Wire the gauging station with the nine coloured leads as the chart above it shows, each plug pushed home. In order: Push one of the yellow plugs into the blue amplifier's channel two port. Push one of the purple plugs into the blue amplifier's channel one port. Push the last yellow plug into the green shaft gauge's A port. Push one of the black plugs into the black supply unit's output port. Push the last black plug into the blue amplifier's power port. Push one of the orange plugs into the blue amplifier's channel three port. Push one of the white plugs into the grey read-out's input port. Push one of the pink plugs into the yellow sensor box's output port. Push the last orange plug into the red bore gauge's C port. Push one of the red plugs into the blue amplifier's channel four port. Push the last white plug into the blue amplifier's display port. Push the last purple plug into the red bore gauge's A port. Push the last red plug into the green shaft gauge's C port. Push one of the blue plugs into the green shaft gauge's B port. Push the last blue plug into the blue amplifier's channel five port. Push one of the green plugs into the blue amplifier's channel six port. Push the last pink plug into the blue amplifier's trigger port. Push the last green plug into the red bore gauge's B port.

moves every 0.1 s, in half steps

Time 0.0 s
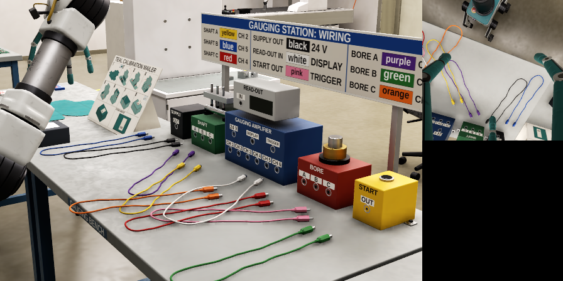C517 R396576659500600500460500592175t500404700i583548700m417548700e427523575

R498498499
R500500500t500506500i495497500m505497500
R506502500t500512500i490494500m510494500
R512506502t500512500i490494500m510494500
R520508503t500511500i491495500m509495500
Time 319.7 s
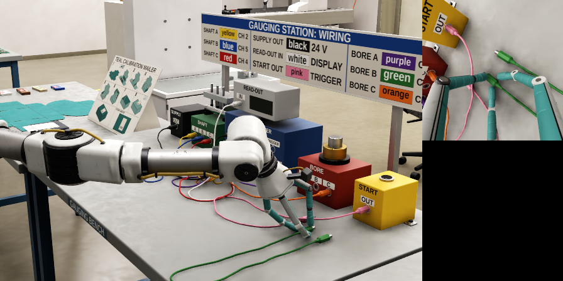C517 R549649567548582531431557455023t500482699i516508699m483508699e425597544

Rt500504500i497500501m503500501
Rt500499500i497501501m503501501
Ri496500501m503501501
Ri496500501m504501501
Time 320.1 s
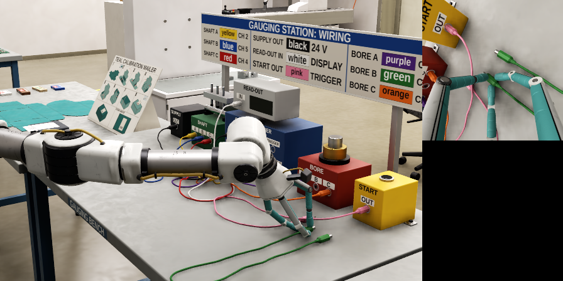C517 R549649567548582531431557455016t500484699i512504699m487505698e425597544

Rt500502500i498502500m501503500
R497500501t500508498i493500498m507500498
R497488501t500510497i490498496m510498497
R496474501t500507498i492499497m508498498
R494458500t500505499i493497497
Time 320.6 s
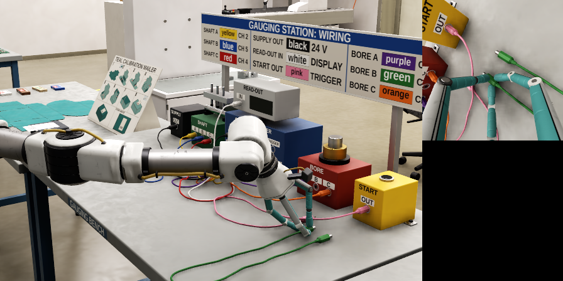C517 R550649567548582531431557455012t500487698i511504699m488505699e425597545

R493444502i490496496m510496496
R495442503i489495496m512495496
R494456504t500503499i487495495m513494495
Rt500505498i486495495m514495495
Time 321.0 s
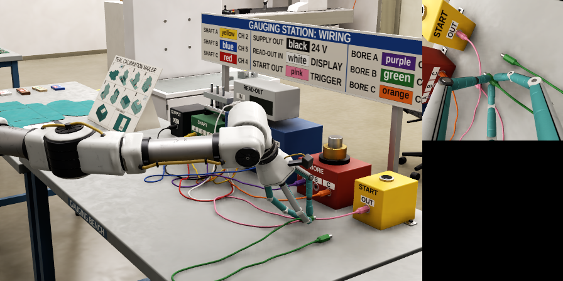C517 R550641567548582531431557455010t500488698i511503698m488504698e425593545

Rt500506498i484495494m515495494
Rt500507497i483495493m517494493
R495494503t500506498i482495493m518494493
hold
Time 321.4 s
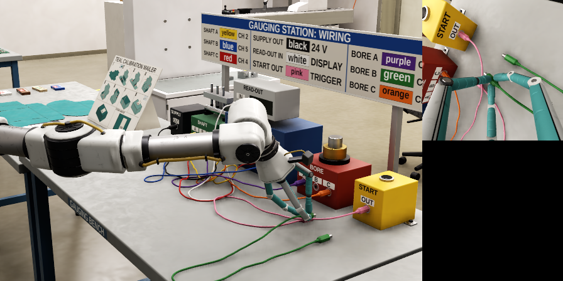C517 R550640567547582531431557455008t500491697i510503698m489503698e425593546

Rt500504499i481495493
hold
Rm519495493
R493494502i481496493
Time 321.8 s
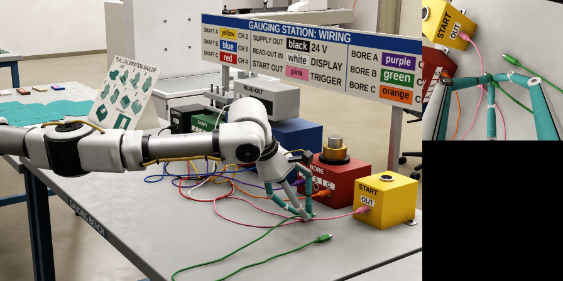C517 R550640567547582531431557455009t500490697i510503698m489504698e425593546

hold
hold
Rm518496493
Ri481496493
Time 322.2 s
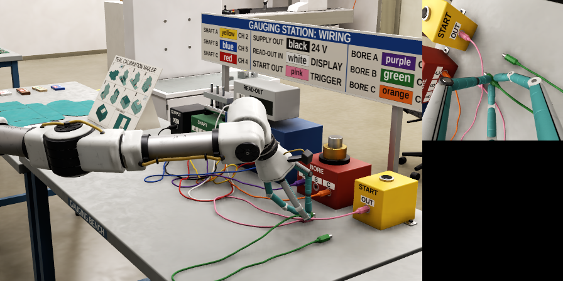C517 R549640567547582531431557455008t500491697i510503698m489504698e425593545

Rt500503499i481497493m519496493
R492492506t500507498i475493490m525492490
R479480514501500498500t500508498i474493489m526492489
R461466527501500496500t500508497i473493488m527492488e473490461
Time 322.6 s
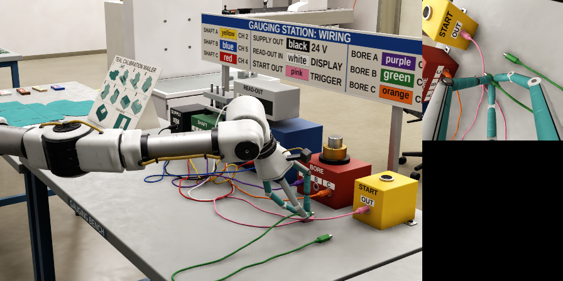C517 R548638568548582531431557455008t500492697i510504698m489504698e424592544

R443454544504502495500
R430452563504502493500
R422458584504502493500t500506498m526493489
R417468599504500493500t500505499i473494489
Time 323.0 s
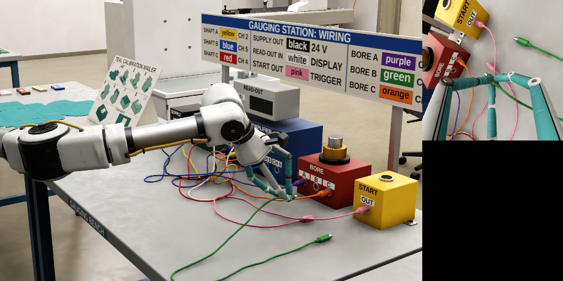C517 R538632578551580532433561457007t500493696i510504698m489504698e416590534

R416474607506500494500m527493489
R419480612506500494500
R424484614506500494500
R431490618506500494500m527494489
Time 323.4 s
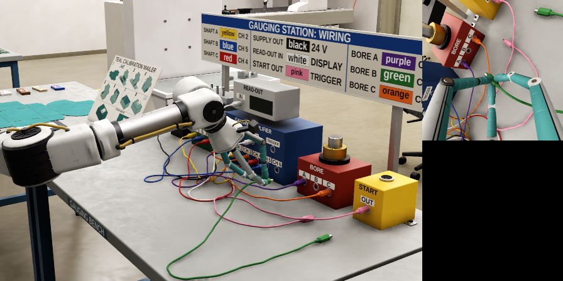C517 R526629596555576534436564459007t500493697i510504698m489505698e410591528

R440494623506500494500t500504499i473495489e503494503
R453502628506500494500
R472508630504500493500
R489518629504500493500
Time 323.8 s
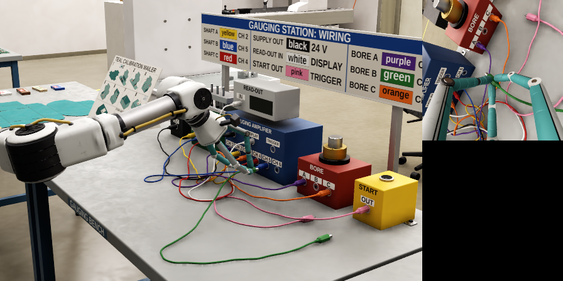C517 R519629616558573536438568461007t500493697i510504698m489505698e412590529

R508526629504500493500t500503499i472495488
R521534621506500494500
R536540602507500492500
R541542579505500491500
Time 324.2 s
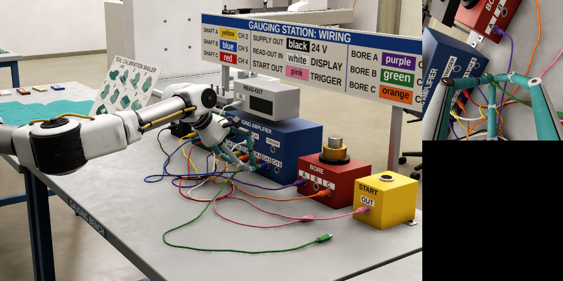C517 R523634633560570537440571463007t500492697i510504698m489505698e420589539

R537538554505500491500t500502499
R530528535m528494488
R518518521t500502500e513502519
R511508510i472496488e508500513
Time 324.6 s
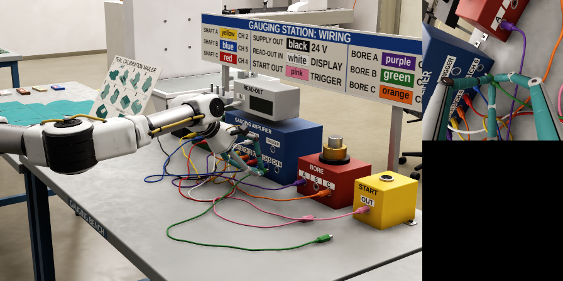C517 R529639640563568539442574465008t500492697i510504698m489505698e425591545

R502502507501502498500t500502500
R499498504m528495488
hold
hold
hold
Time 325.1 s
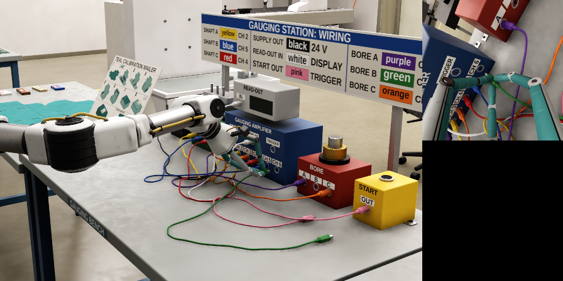C517 R529640641563567539443574465008t500492697i510504698m489505698e425591545

R501496504501500496500
R504498506502500494500
R508498509504500493500
R511498510
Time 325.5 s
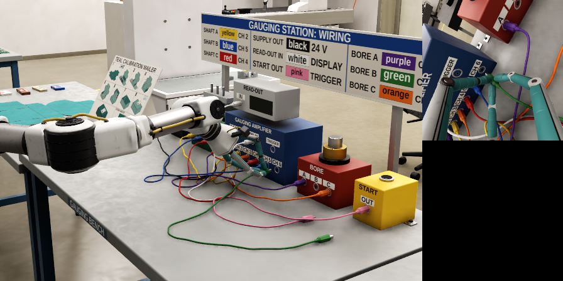C517 R531640642565565540445576466008t500492697i510504698m489505698e425591545

R518502516503500497500
R524504523
R522506522501500498500
R515502518
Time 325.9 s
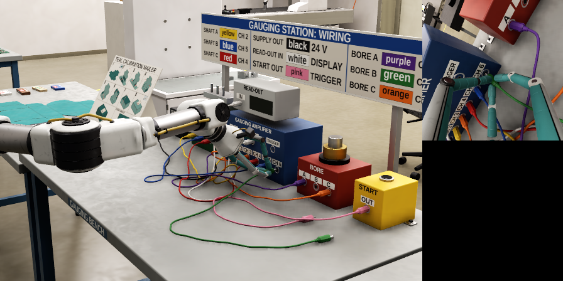C517 R535641645566564540445577467008t500492697i510504698m489505698e427592549

R507498511
R504496506
R504496506
R506496508
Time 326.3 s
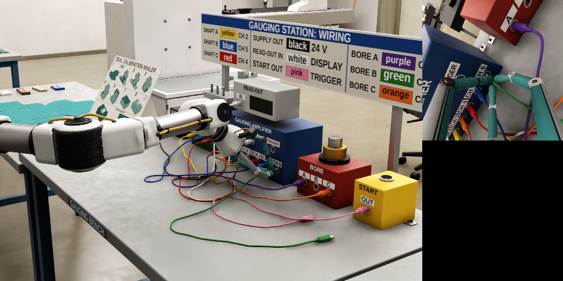C517 R536641646566564540445577467008t500493697i510506698m489506698e428592550

hold
hold
hold
hold
R501496504t500503499i464489483m536488483
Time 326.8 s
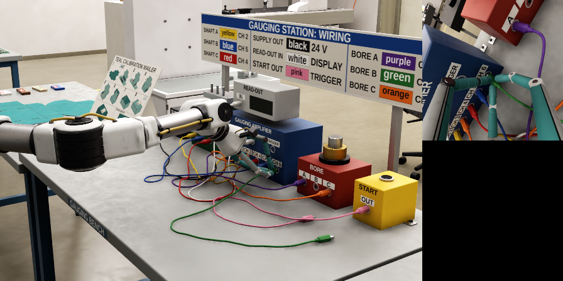C517 R536641646566564540445577467008t500493697i510506698m489507698e428592551

Rt500508497i459486478m541485478
R504496508i458486477m542485477
R506496508i460488479m540487479
R509494511i461488480m539487481
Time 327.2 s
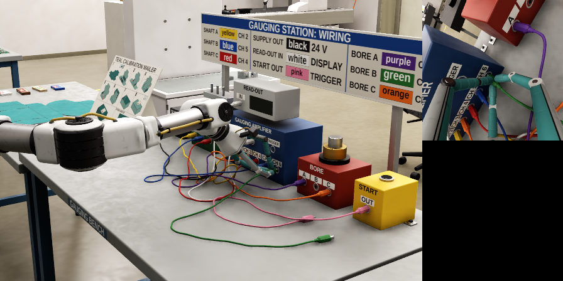C517 R536641646566564540445577467006t500495696i510506698m490507698e429592551

R512494515t500506498m539487480
R518494516t500505498i460488480
R517496518t500504499i460488480
R510498514
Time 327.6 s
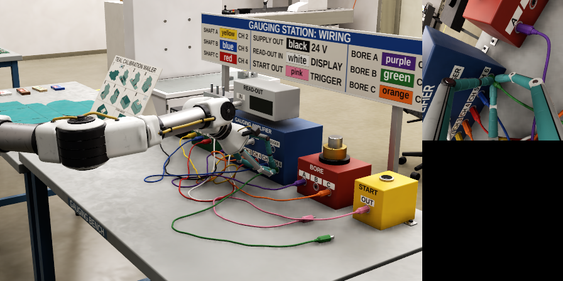C517 R538641647566564540445577467006t500496696i510507698m490508698e430592553

R500496506t500515492i467480482m532479483
R497498503
R496498501m532480483
R495498503t500512494i466482482m533481483
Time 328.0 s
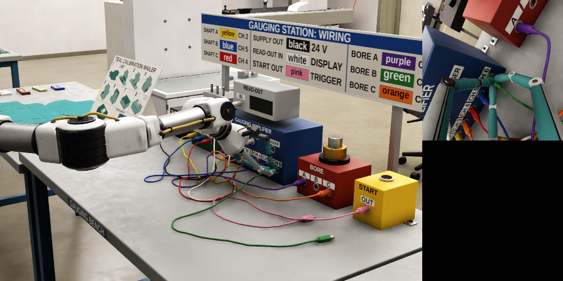C517 R538641647566564540445577467004t500498694i510505698m490506698e429592553

Rm533482483
Rt500513495i466484482m533483483
hold
hold
R497496501
hold
Ri465485482m534484483
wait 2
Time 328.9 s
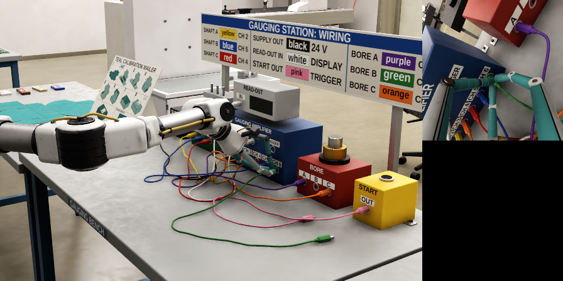C517 R538641647566564540446577467004t500497694i510505698m490506698e429592552

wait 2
Rt500512496i464486482m534485483
Rt500508497i474490489m525489489
Rt500502499i492497497m508497497
R497498503t500499500i501500500m499500500
Rt500498500i501500500m499500500
Rt500498500i501500500m499500500
Rt500497500i501501500m499501500
Rt500491502i506504500m494503500
Rt500483503i512508500m489506500
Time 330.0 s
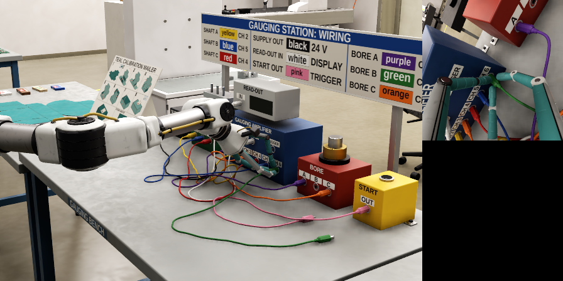C517 R538641647566563540446577467019t500489695i516508699m484509698e429592552

Rt500483504m491505501
Rt500488503i506504501m492505501
Rt500491503m494504502
Rt500490502m494504501
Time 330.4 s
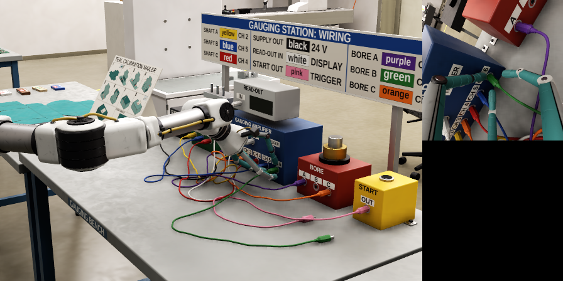C517 R537641647566564540446577467037t500479698i525514700m477513699e429592552

Rt500489503m495504501
R497494503t500487503
R496492501t500486503
R491486497t500485503m497503501
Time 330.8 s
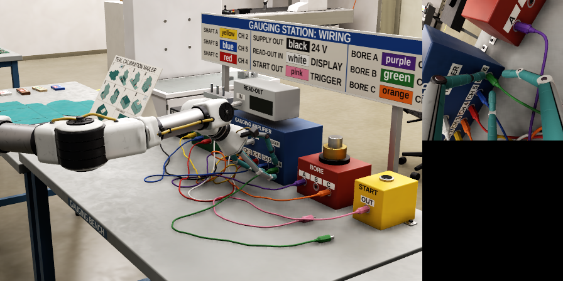C517 R537641647566564540445577467041t500477699i525514700m475514700e429592552

R482478492t500485503
R466464480497502501500t500486502m498503500
R453452470497502503500m500501500
R444442448496504507500t500497500m502498499
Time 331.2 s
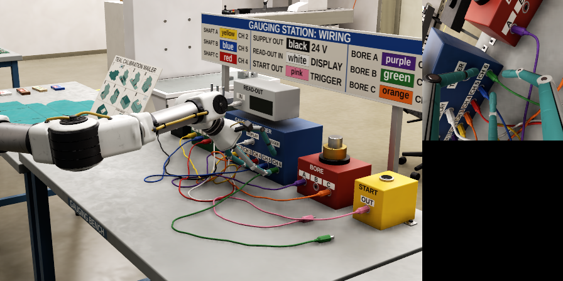C517 R533637644566564539445577467052t500462701i525514700m473517700e427591548

R440442425495504509500t500507499m503497499
R456450403494504511500t500509499
R474464388494504513500t500508499
R500478380494504513500
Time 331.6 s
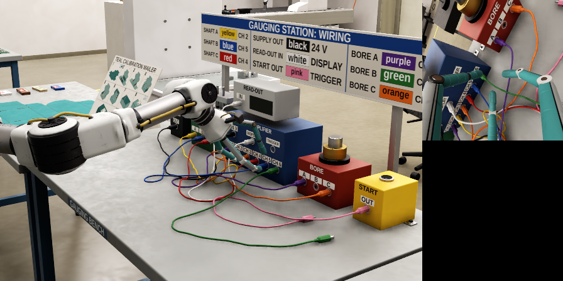C517 R526629627563569535440572466044t500471700i525514700m475514699e420589538

R520492376494504511500
R535502377494504511500e484506480
R542508379494504511500e489502488
R548510381494504511500
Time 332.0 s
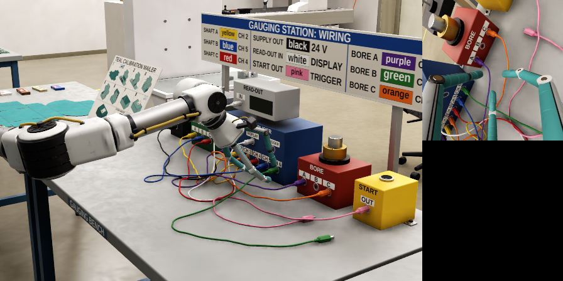C517 R531630607559574532434567465044t500472700i525514700m476514699e416590533

R549516384494504511500
R556522388494506511500
R560530396494506511500
R560534415493506508500
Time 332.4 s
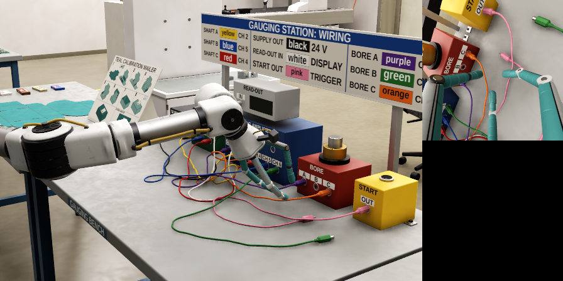C517 R541634589555579528429562465044t500472700i525514700m476514699e417590535

R553536435493504508500
R539530460493504508500
R526518479496504507500
R511508491
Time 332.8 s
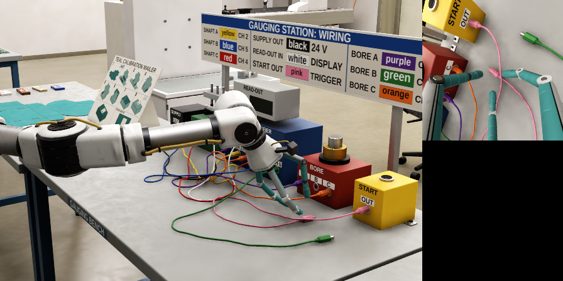C517 R547640582551582525426557465044t500472700i525514700m476514699e423591542

hold
hold
hold
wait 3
R498496499
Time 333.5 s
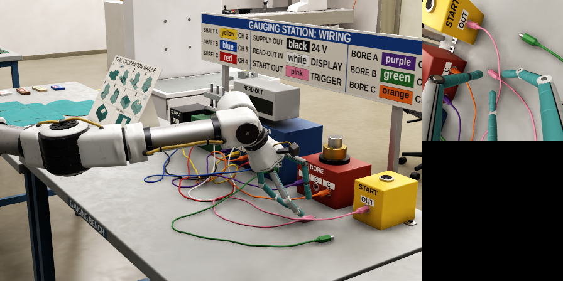C517 R548640581551582525426557465044t500472700i525514700m476514699e423591543

hold
hold
hold
R508496507t500504500i496499500m502499500
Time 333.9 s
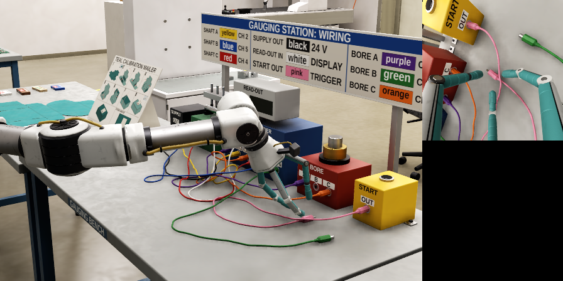C517 R548640581551582524426557465043t500472700i525514700m476514699e423591543

R519498513498498499500t500506500i495498500m504498500
R528502518i495498500
R531506521498496499500t500505500i495497500m504498500
R530512518t500504500m504498500
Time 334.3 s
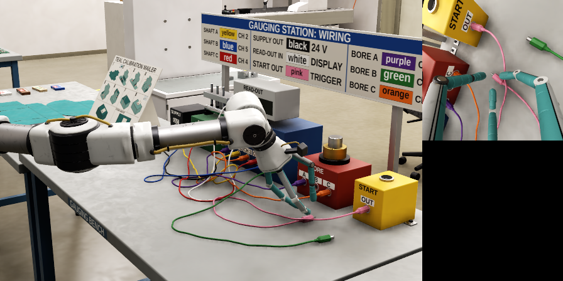C517 R553641584551583525426556463030t500479700i518511700m480511699e427591548

R528518518
R523526514500498500500t500504499i495497499m504498499
R515530511t500500499i500499500m501499501
R506528506t500499500m501499501
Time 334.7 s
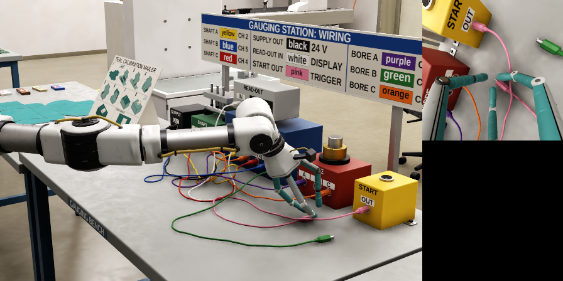C517 R557646586550583525426556463023t500482699i515508699m483510699e431593555

R499524504
R486514497i501501500
R473504491
R461500483
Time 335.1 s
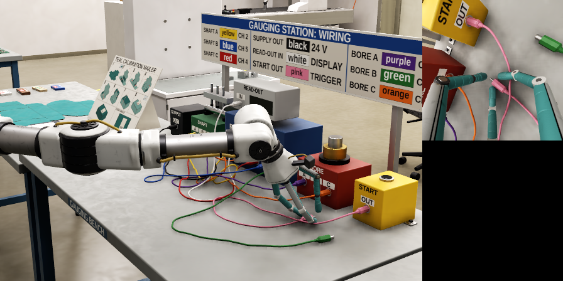C517 R556649585550583525426556463025t500481699i517509699m484509700e430595554

R456498481
R458498482
R465498486m499502499
R481500494i499502500
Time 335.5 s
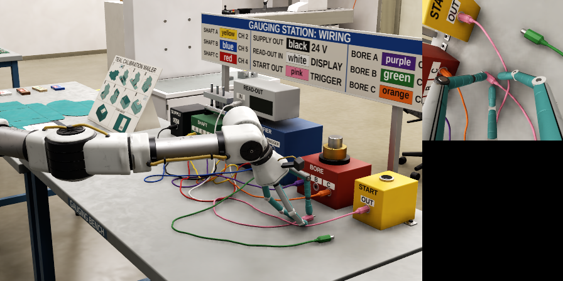C517 R550649582551582525426557463025t500481699i517508699m484509699e425595545

R499500504m499502500
R511504510
R515506511
Ri501502501m499502501
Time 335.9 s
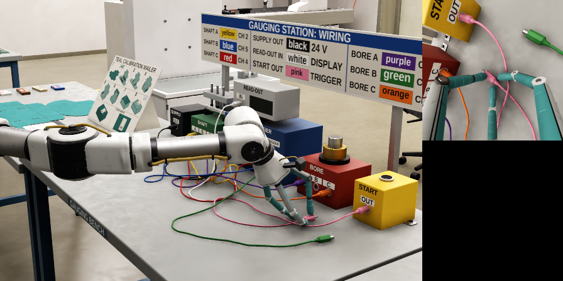C517 R551649583550583526426556463023t500481699i515509699m484508699e426595547

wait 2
Ri503503502
Rm498503502
Ri504504502
R503506505500502500500t500505500i498499501m503499501
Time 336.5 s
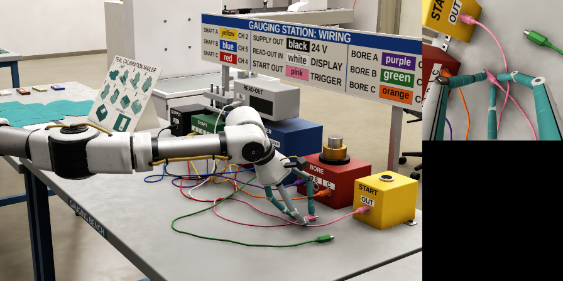C517 R552649583550582526426557463023t500481699i514508699m485508699e427595548

R510508508501510498500i497498501m504499501
R514510509501512498500t500505500m504499500
R510512508t500501500i496499501m504499501
R505514504498504499500t500504499i496499499m504499499
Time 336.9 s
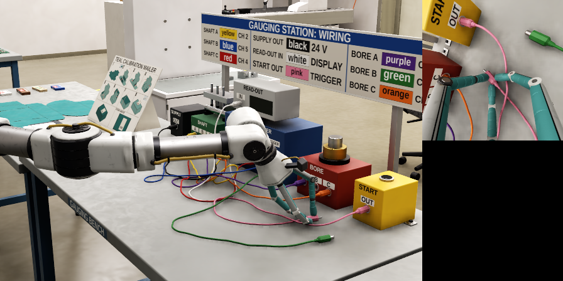C517 R554649584553582523425558467014t500484700i511504699m489504699e427595549

R500516500t500508497i491496497m509496497
R500516500t500509497
hold
hold
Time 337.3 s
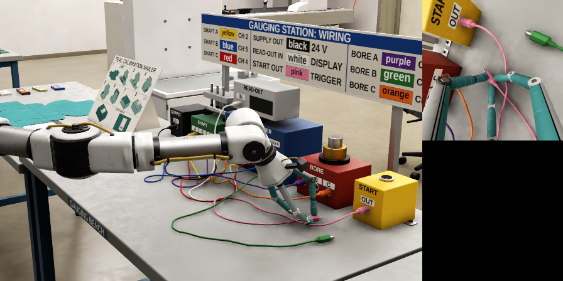C517 R554649584553581523426558467013t500484699i510504699m489504699e428596549

hold
R498510499
R498500499
R500486500
R501470503
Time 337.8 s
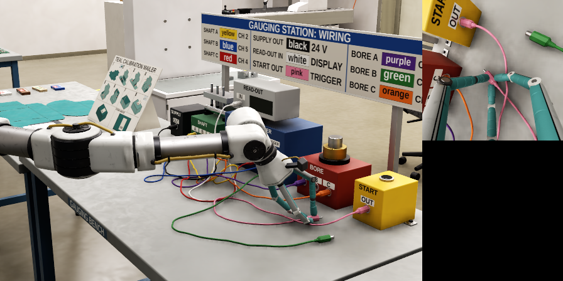C517 R554649584553582523425557467011t500487698i510504699m489504699e428595549

R505456504
R506446506t500505499i491496497m510496497
R506452508t500505499i489495496m511495496
R502470507t500506498i488495495m513495495
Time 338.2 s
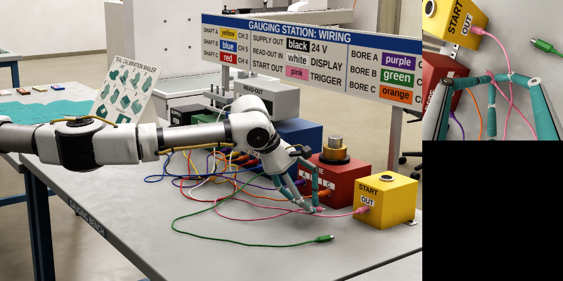C517 R556642584552582523425557467009t500491698i510504699m489504699e429592552

Rt500507498i486494495m514494495
Rt500508497i485493494m516493494
Rt500509497i484492493m517492493
Ri483492493
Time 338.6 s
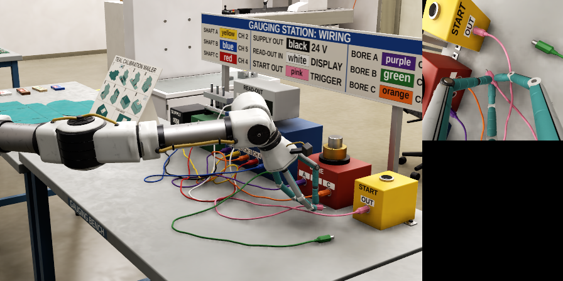C517 R556641584552582523425557467007t500493697i510504699m489504699e429592553

Rm517492493
hold
Rm518492493
R493498502
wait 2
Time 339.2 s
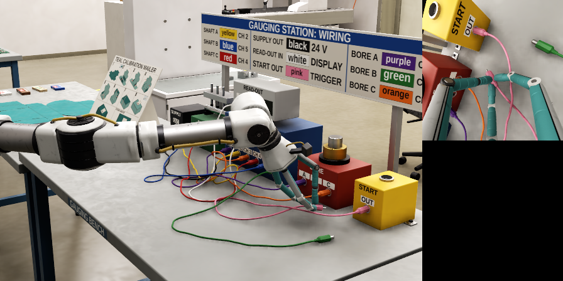C517 R556641585552582523425557467007t500493697i510504699m490504699e429592553

hold
R498508506504496495500
R501520511506490487500
R503532511510486482500
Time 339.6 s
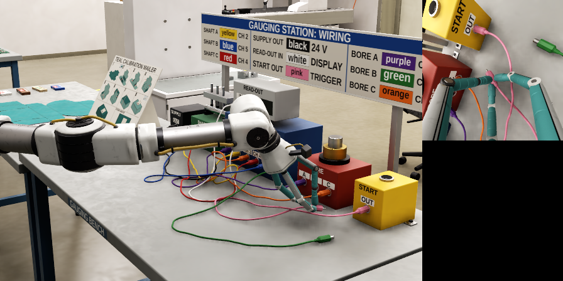C517 R556642585553581524426558466007t500493697i510504699m490504699e429593551

R501534509510484482500
R500528506509488486500
R499518504
R499508504
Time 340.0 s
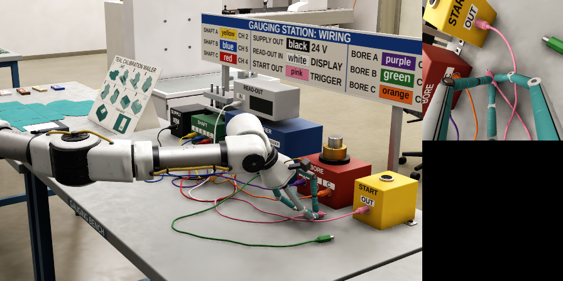C517 R557648587558575532434566464007t500493697i510504699m490504699e426599547

hold
R497498503
hold
hold
R495496503498500499500t500506498i485493494m515493494
